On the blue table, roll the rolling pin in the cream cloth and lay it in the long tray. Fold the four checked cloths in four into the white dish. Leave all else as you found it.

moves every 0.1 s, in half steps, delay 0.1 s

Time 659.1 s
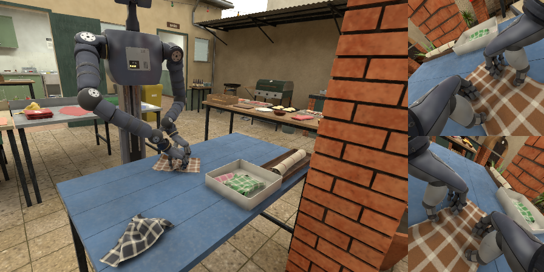C518 R471625498500599516598496521038t515515625i521566626m505570625r488569622l472567609e385535462 L472625523498599484405503531037t515483625i521432625m504431626r488431622l473431609e461556615

Rt500507500i500493500m500495500r500495500l501495500 Lt500492499i500505500m500506500r500505500l500505500
Rt500508500i500493500m500495500r500495500l501495500 Lt500493500i500505500m500506500r500506500l500505500
Rt499508500i500493500m500494500r500495500l500495500 Lt500495500i500505500m500506500r500506500l500505500
Rt499508499i500493499r500495500l500495500 L499506502t500495500i500505500m500506500r500506500l500505500
R497510497t499508499i500492499m500494500r500494500l500495500 Lt500494500i500505500m500506500r500506500l500505500
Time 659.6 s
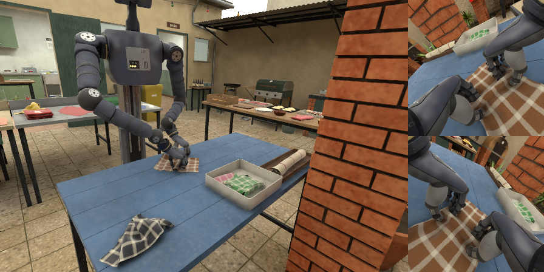C518 R471625498501599516598496521018t515524625i521554626m504563626r488560622l472558609e385535462 L472625522498599484405504531018t515473625i521441626m504441626r488439622l473440609e461556615

Rt500508500i500494499m500494500r500494500l500495500 L499506502t500494500i500505500m500506500r500506499l500505500
Rt500506500i500495499r500494500l500495500 Lt500494500i500506500m500506500r500506499l500505500
Rt500506500m500501500r500494500l500495500 Lt500494500i500506500m500506500r500506500l500505500
Rt499507499r500494500l500495500 Lt499494500i500506499m500506500l500505500
Rt499508499r500494499 L498506504t499493499i500507498m500506499r500505500l500505500
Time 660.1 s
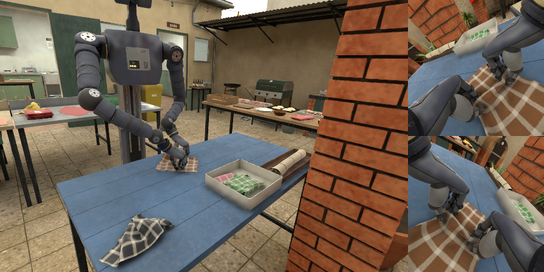C518 R471625498501599517598495521007t516531625i521549625m504559625r487553622l472551609e385535463 L472625522498599484405504531005t516467625i521447626m504448626r488446622l472447609e461556615

Rt499508499r500499499 Lt500491499m500500499r500506499
Rt500510497i499495498m500498499r500498499l501501500 Lt500488496i499506498m500503498
R495508496t502525490i498486494m500493498r501497498l501501500 Lt502472489i498514494m500507496
Rt504538481i497478489m500489496r501495498 Lt504460479i497522489m501512494r501505497
Rt505540478i497475487m500491496 Lt505457477i496523488m501512494r501506497
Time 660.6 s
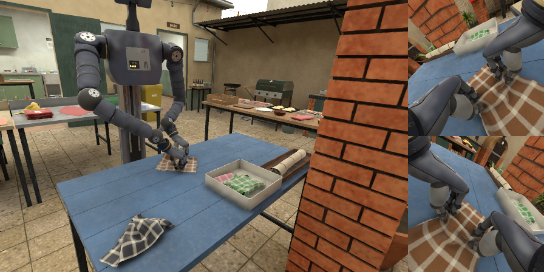C518 R471625498501599516598496521001t516536624i521550625m504555624r488549621l473550609e385535463 L472625522498599484405503531000t516465625i523450626m505450625r488452621l472451609e461556615

R498508495l500499500 Lm500512494r501504498
Rm500493497 Li497524488
Rr500497499 Lt505458477
hold
Rt505540478 L501508503
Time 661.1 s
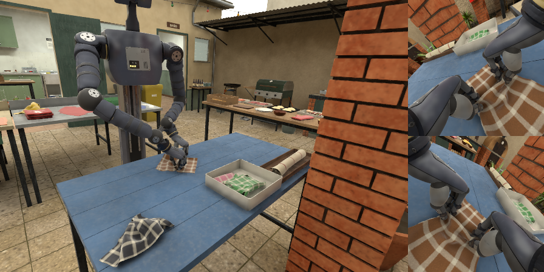C518 R471625498501599517598496521001t516536624i521550626m504554624r488546620l473549609e385535463 L472625522498599484405503531000t515464625i521449626m502451625r489456619l472451609e461556615

R497508497r501498499
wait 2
L500506504
hold
Lm503512494
L501508503
hold
L501506503
